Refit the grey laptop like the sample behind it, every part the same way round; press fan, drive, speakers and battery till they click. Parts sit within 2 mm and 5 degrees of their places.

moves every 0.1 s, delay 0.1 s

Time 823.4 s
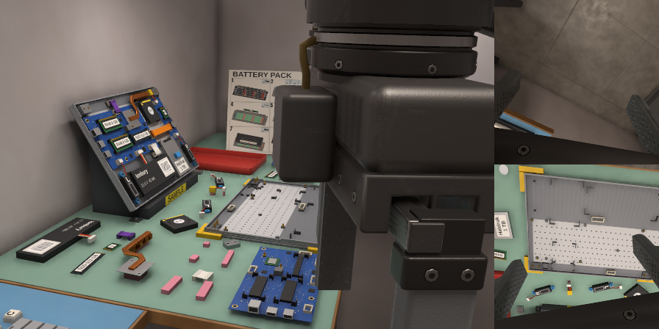C515 R545537522500600500505500400110e600445543 L518533302500600500505500400110e577452284

hold
R500503492500497500500 L504501507500503500500
R501508481500492500500 L511503518500508500500
R501514467500487500500 L519505531500513500500
R501519457500483500500 L525506540500517500500
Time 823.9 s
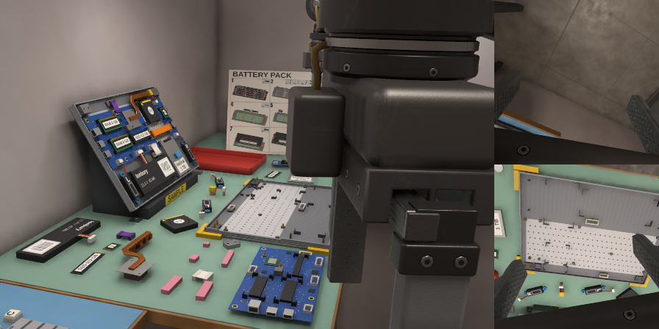C515 R546540516500600500515500401110e597445541 L522535308500600500496500400110e577452283

R501521450500480500500 L529506546500520500500
R501522448500479500500 L530507548500521500500e497494508
R500522449499480500500 L530507548501521499500e495493512
R500522449499480500500e461509476 L529506548501521499500
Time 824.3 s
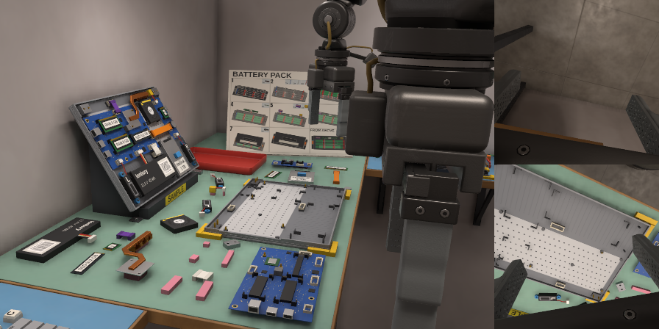C515 R546548496500600501541501409110e583444532 L533537327500600499469499405110e576450286

R500522448499480500500e460513475 L530504549501521500500
R501523448499479500500e459514470 L530502549500521500500
R501522451499480500500e460518470 L529503547500520499500
R501520454500482500500e463518470 L526507544501518499500
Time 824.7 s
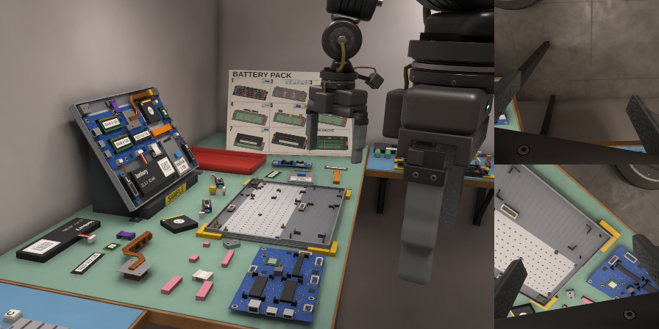C515 R547557476500600500564500423110e567449520 L544539346500600499444499417110e572447295

R500516463499485501500e472516475 L521510535501515499500
R500511474499490500500e481515485 L515509524501511500500
R500505486499495500500e491512496 L508504513500506500500
Re496507500 L504501506
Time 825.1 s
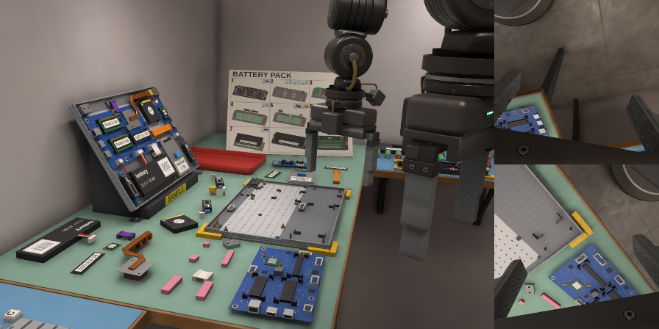C515 R547562464500600500575500434110e559455513 L550542356500600500431500428110e568447302

hold
hold
hold
hold
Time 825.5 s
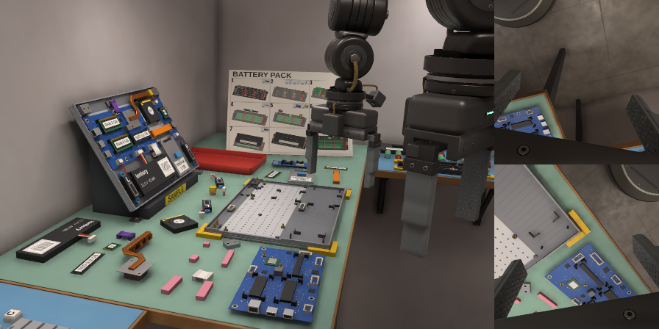C515 R547562464500600500575500434110e559456513 L551542357500600500431500428110e567447302

hold
B500500498
B500500492
B500500482
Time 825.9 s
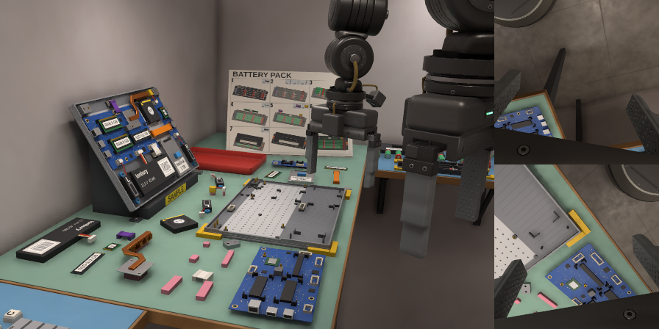C515 R548562465500600500575500434110e560456514 L550542357500600500430500428110e566447303

B500500473
R501500501 B500500465
L500500502 B500500458
R501500501 B500500451
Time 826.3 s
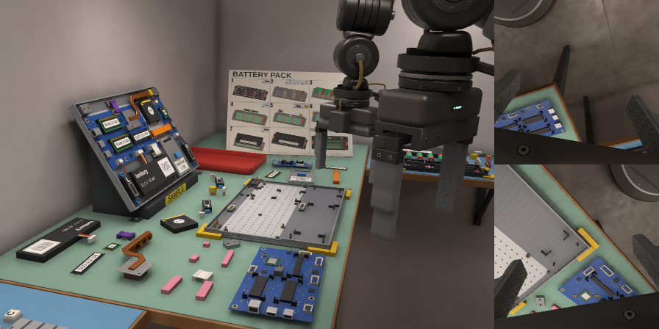C515 R554562476500600500568500426110e571456523 L546542368500600500423500436110e556447313

B500500445
B500500439
B500500433
R501500501 B500500428
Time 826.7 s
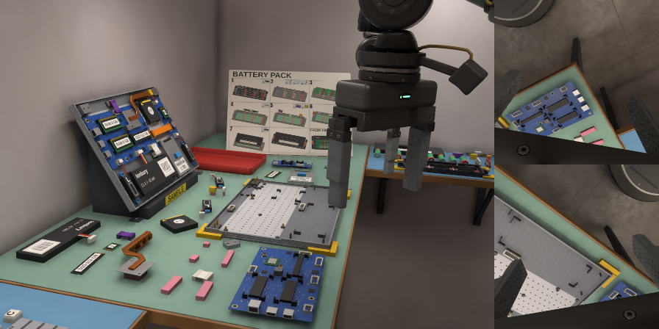C515 R569562493500600500553500415110e594456536 L541542389500600500413500451110e541447332

L501499501 B500500425
B500500422
B500500419
B500500417
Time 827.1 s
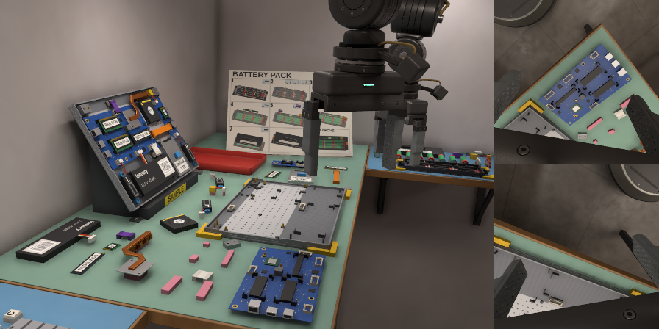C515 R592562511500600500532500405110e627456547 L540542416500600500404500473110e527447361

B500500419
B500500419
B500500420
B500500421
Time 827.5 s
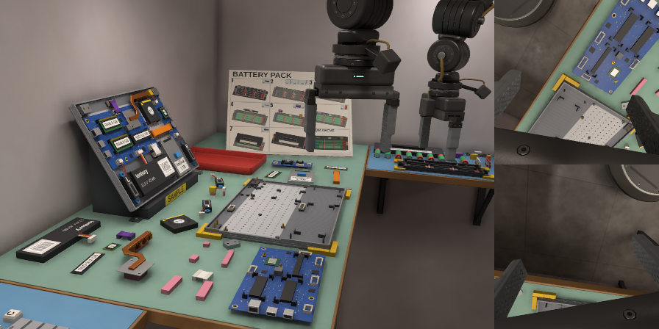C515 R620562523500600500507500400110e662456549 L546542444500600500400500497110e520447394

B500500426
B500500431
B500500435
B500500441
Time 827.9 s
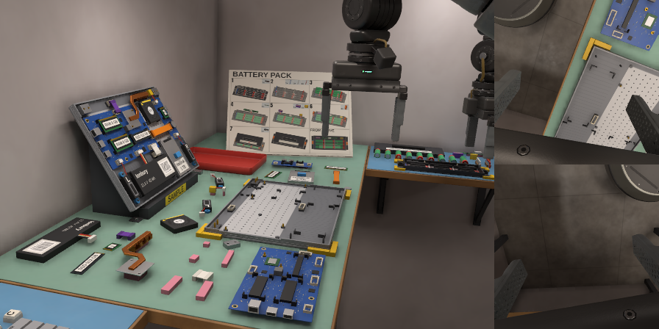C515 R646562527500600500486500401110e693456544 L557542466500600500402500518110e521447422

B500500447
B500500454
R499499500 L499500499 B500500461
B500500469
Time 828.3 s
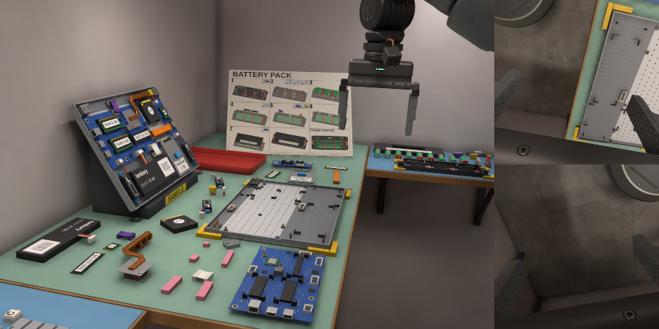C515 R663562527499600500472500404110e712456537 L567542479500600500405500532110e524447441

B500500478
R499500499 B500500487
R498500499 L499500499
B506500502
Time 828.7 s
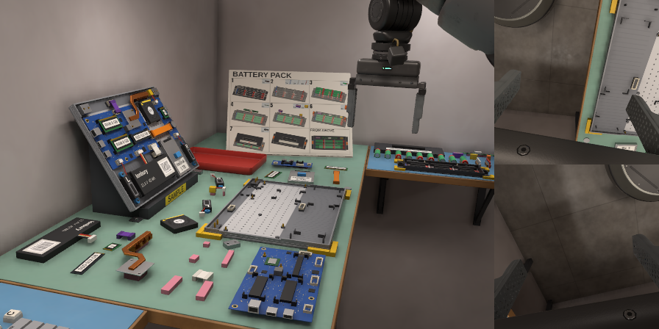C515 R669562527499600500467500405110e718456534 L570542483500600500407500537110e526447447

B515500508
B526500514
B536501520
B546501524
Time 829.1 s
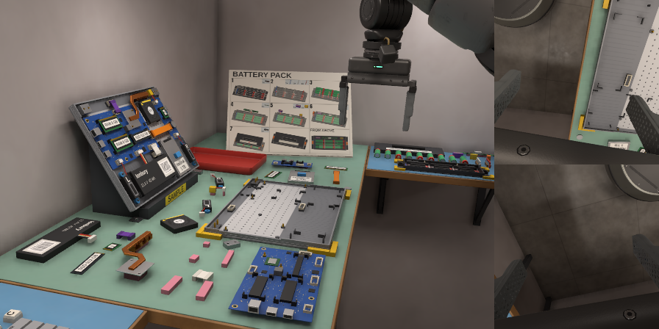C515 R660562536499600500471500404110e708456546 L563541488500600500406500533110e520447451

R498501502 L498501501 B554501527
L498501500 B559502530
B563502533
B566502533
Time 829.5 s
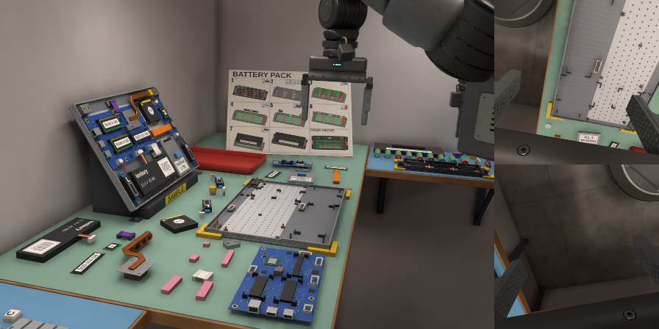C515 R636562559499600500480500402110e683456573 L544542502500600500403500524110e504447461

B566502533
B565502534
R500499499 B563502532
B558502529
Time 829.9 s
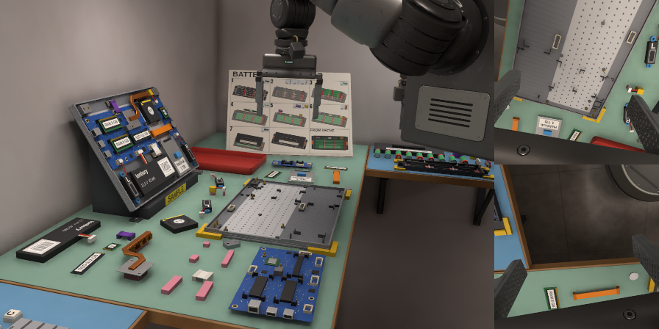C515 R607562581500600499490499401110e653456600 L521542516500600500401500515110e486447471

B552501526
B543501521
B534501518
R503499498 B524501513
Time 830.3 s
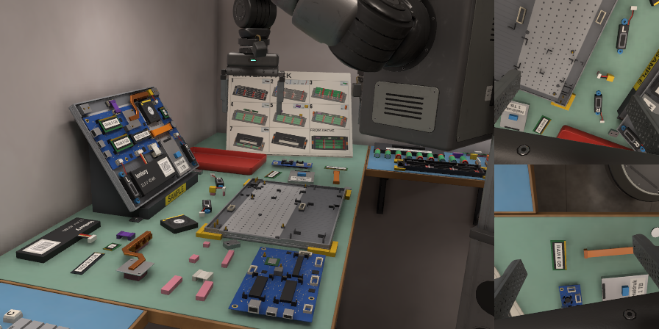C515 R585562595500600499497499400110e630456617 L504542524500600500400500508110e473447476

B514500506
B505500505
B500500513
L502499499 B499500528
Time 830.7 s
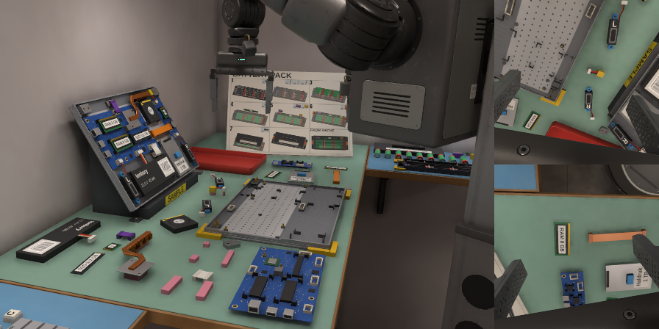C515 R581562597500600499499499400110e625456620 L501542524500600500400500505110e471447476

R498499499 B499500543
L497501499 B500500555
L497501498 B500500564
R499500499501499500500 B500500570
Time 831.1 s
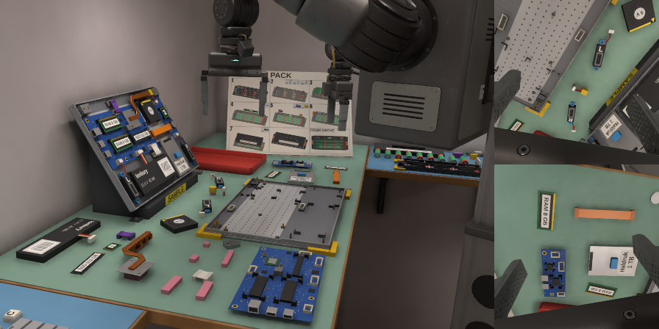C515 R562562591500600500515500401110e602456621 L495542507500600500401500490110e473447455

B500500571
B500500570
B500500565
B500500559
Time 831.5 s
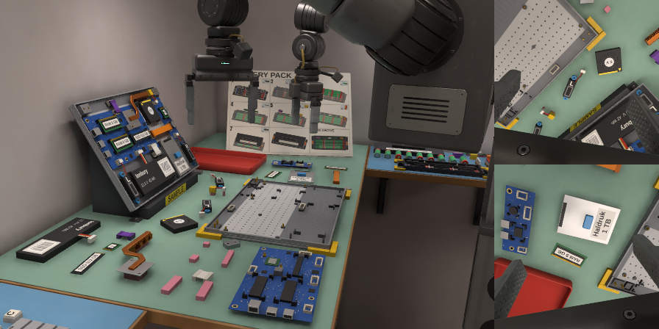C515 R539562579500600500536501407110e572456617 L492542483500600500405500469110e480447427

B500500548
B500500535
L501499501 B500500520
R502500502 L501499502
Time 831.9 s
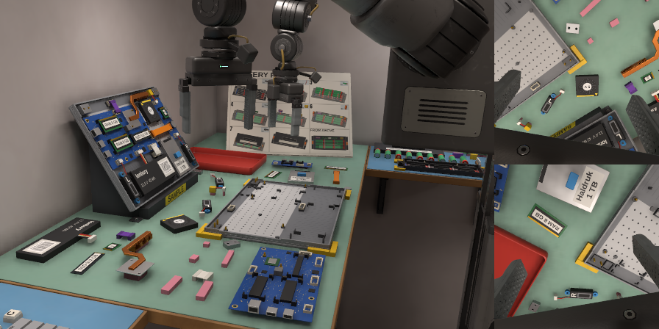C515 R528562571500600500546501411110e556456612 L492542469500600500409500458110e487447413

L500500503
L500500502
hold
hold
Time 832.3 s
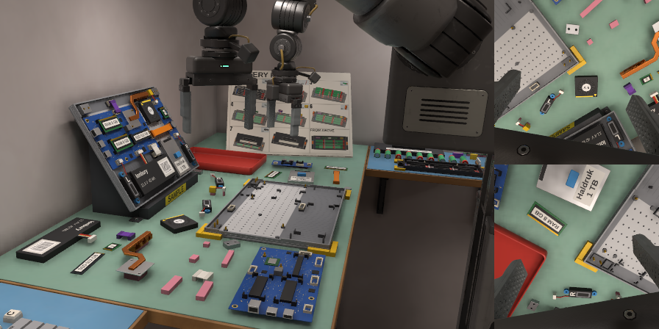C515 R528562572499600500546500411110e557456612 L492542470500600500409500458110e487447414

L500500499
R500500501
R501499504
R501497507501500500500
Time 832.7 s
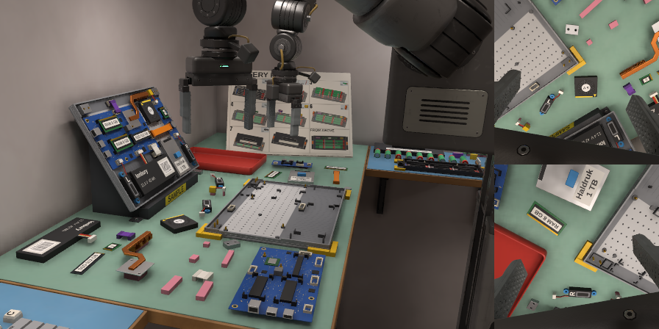C515 R528562572499600500546500411110e557456612 L492542470500600500409500458110e487447414

R501495510502500501500
R502493514503500501500
R503492519503500501500e513489503
R504490524504500501500e516487503
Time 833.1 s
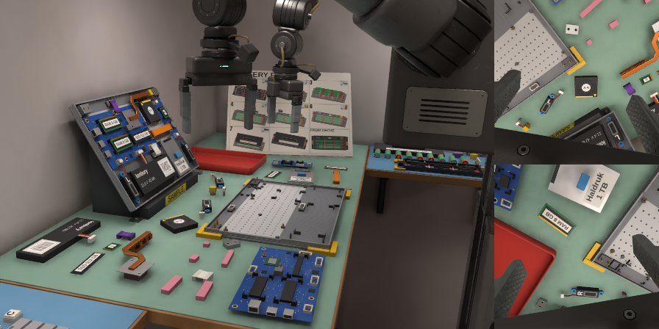C515 R529559577498600503546504411110e561453614 L491542470500600500409500459110e487447414

R505488527504500502500e520486504
R507486529504500502500e524486505
R509485531505500502500e526486506
R511484533505500501500e528486506
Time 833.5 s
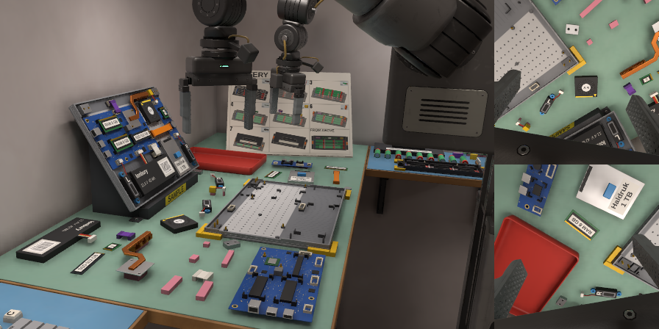C515 R531554589496599509546510412110e570448616 L492542470500600500409500458110e487447414

R514483535505500501500e532487506
R516482536505500501500e536487507
R519482536504500502500e539488506
R522483535504500502500e541490506
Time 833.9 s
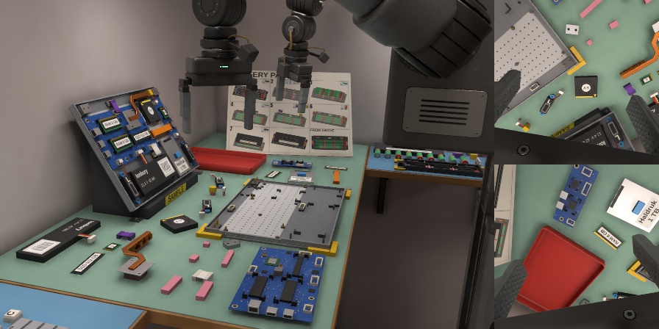C515 R537547603493599515546516413110e584443619 L491542470500600500409500458110e487447414

R525484534e543492506
R527486531502500501500e544496506
R529488529e546499506
R530492526500499501500e547504505
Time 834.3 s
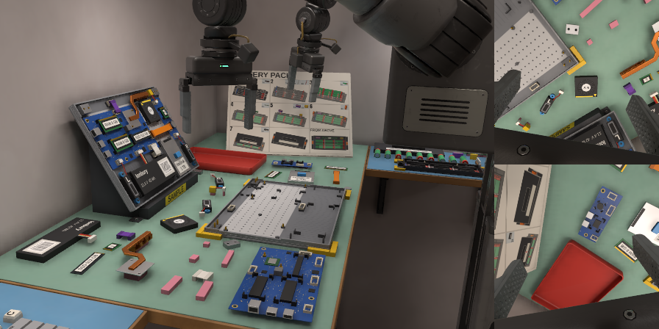C515 R547542616491598517546519413110e602441622 L492542470500600500409500458110e487447414

R531495522499497501500e548508505
R530498517498496502500e547512505
R529502513497496502500e545516506
R527506508496495502500e542521506
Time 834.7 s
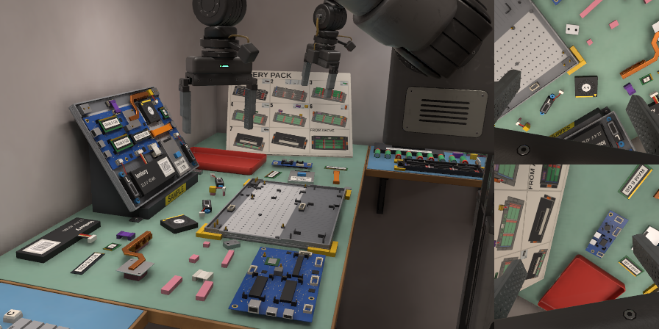C515 R559541623488598514549518415110e621446625 L492542470500600500409500459110e487447414

R524511503495493502500e540526506
R520514498494491503500
R516517493493489503500
R511518488493487504500e527536507
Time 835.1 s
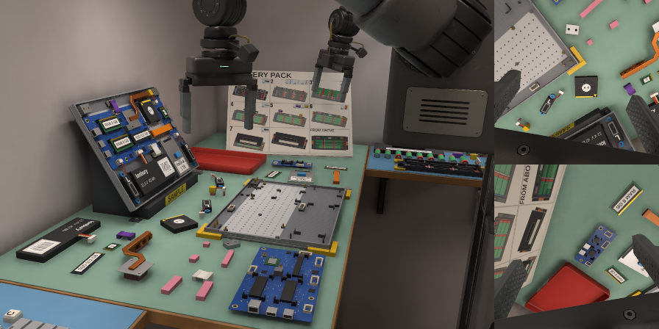C515 R567546623483598504558513420110e636457627 L492542470500600500409500458110e487447414

R506520484493485504500e520539508
R501521480493484505500e516544509
R497520477493482505500e510544509
R491518474493479506500e502542509
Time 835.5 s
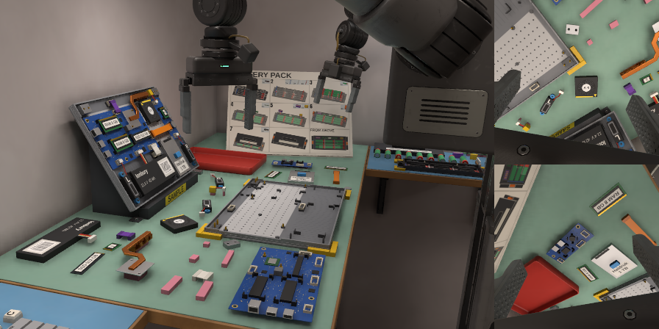C515 R568554616477597490574510433110e643474631 L492542470500600500409500459110e487447414

R488517472494477506500e494539509
R484515470495476506500e489538511
R482512468496475507500e483536510
R481510468497474507500e479530509
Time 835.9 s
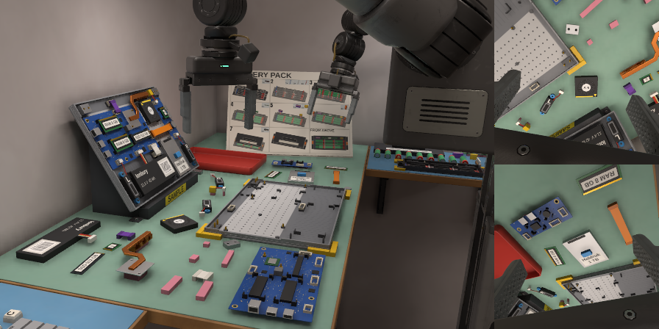C515 R563560604475594475591513460110e639489634 L492542470500600500409500458110e487447414

R481507469498473508500
R481505470499472507500e472521508 Le500500500
R481501471500472507500e468517508
R481499472502470507500e464512507
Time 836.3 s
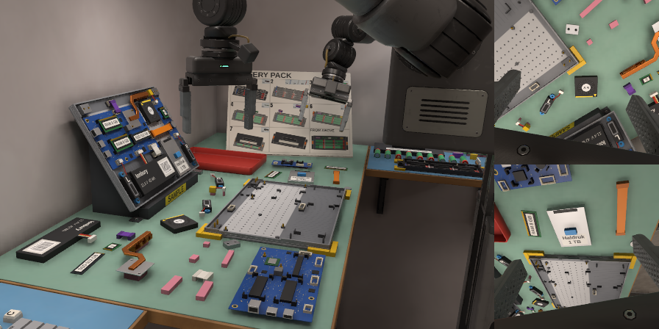C515 R556562593477591464597522494110e629497637 L492542470500600500409500458110e487447414

R482498474503470507500e462506507
R485497479505472507500e465500505
R487495483506473506500e465495503
R490494486506473505500e466490502
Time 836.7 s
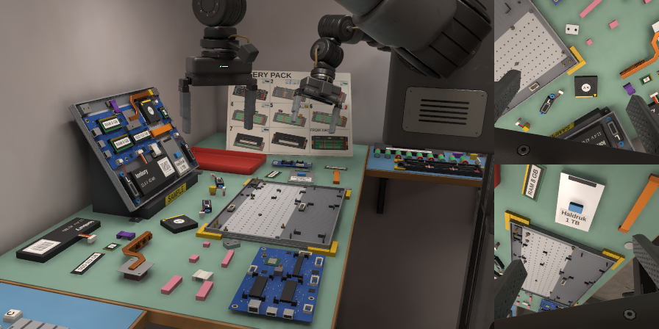C515 R550561584484591462589530534110e614498639 L491542470500600500409500458110e487447414

R491493489507474505500e468486501
R492493493508475504500e469481499
R493492496509477504500e472478498
R495491498509478503500e474478497
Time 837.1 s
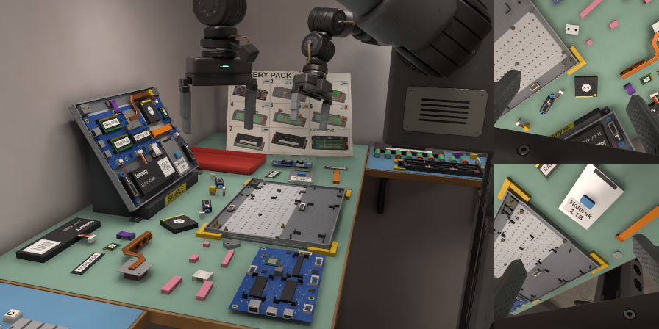C515 R546559580491594467570529565110e602491639 L492542470500600500409500458110e487447414

R497490500509479502500e477477497
R498491503509480501500e478477495
R498491506509482501500e482475494
R498491507509484501500e485475494
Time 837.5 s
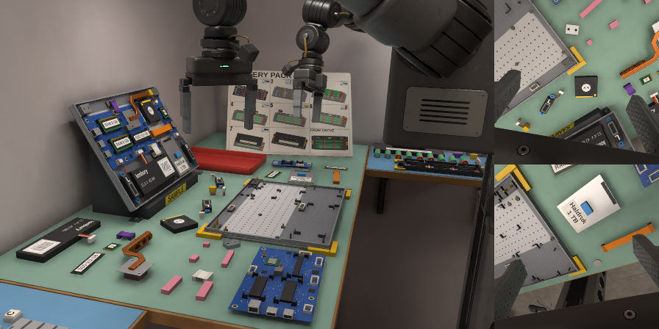C515 R545555581496597477548522585110e593482637 L492542470500600500409500458110e487447414

R499490508509486501500e487476493
R499490509509487500500e489477494
R500491509508489500500e491478493
R500491509507490499500e492480493
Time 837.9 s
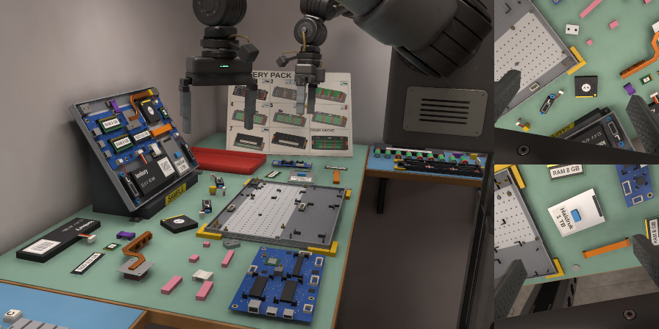C515 R545551585498599489531511594110e589473634 L492542470500600500409500458110e487447414

R500492509506491499500e495482494
R500492508506492499500e495485495
R501493507505494500500e498486495
R501494505504495500500e497488495
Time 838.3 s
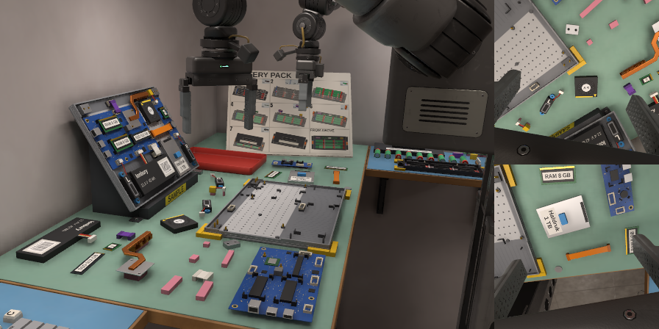C515 R545548588500600496521504598110e587466632 L492542470500600500409500458110e487447414

R501496504503497500500e498491496
R500497503502498500500
hold
R500499501501499500500
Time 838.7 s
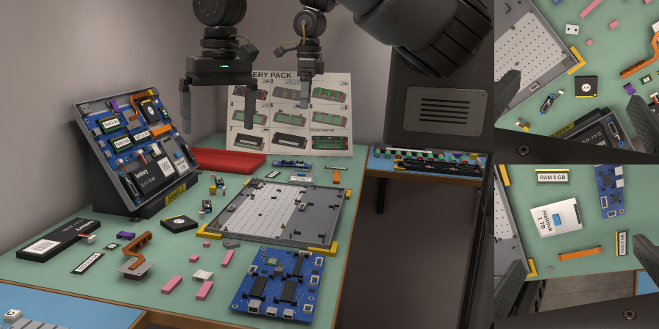C515 R545547589500600499518501598110e587464631 L492542470500600500409500458110e487447414

hold
hold
R498513506500500500460e500501500
R496527514500500500460e499508502
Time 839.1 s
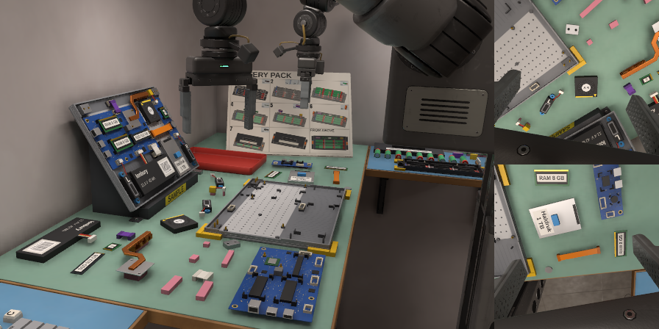C515 R545548590500600500517500599104e587464631 L492542470500600500409500459110e487447414

R495541521500501500460e498521506
R494549526500501500463e499530509
R493554528e498539509
R493555528500500500500e500538509
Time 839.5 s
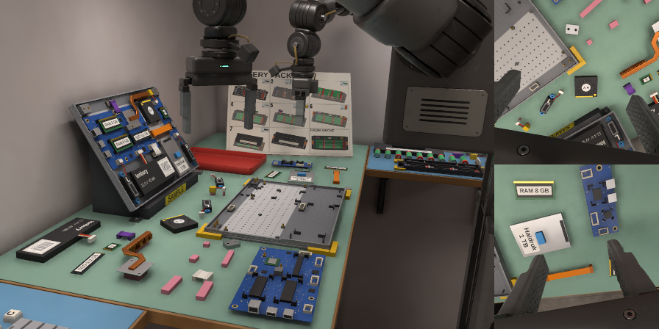C515 R542566599500600500518500598053e586474634 L492542470500600500409500458110e487447414

R493552526e500533507
R495545523e499528504
R496534517e500523503
R497522511
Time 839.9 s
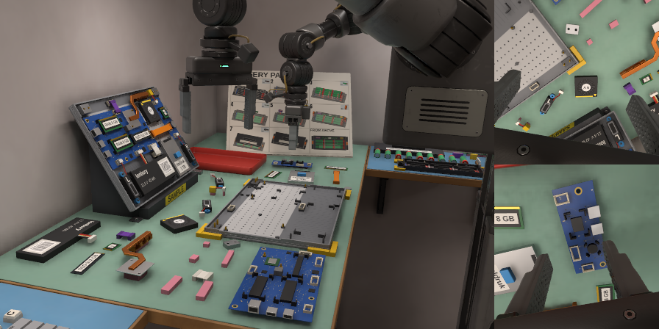C515 R540584608501600500518500598053e585486635 L492542470500600500409500458110e487447414

R498510505
hold
R500500500
hold
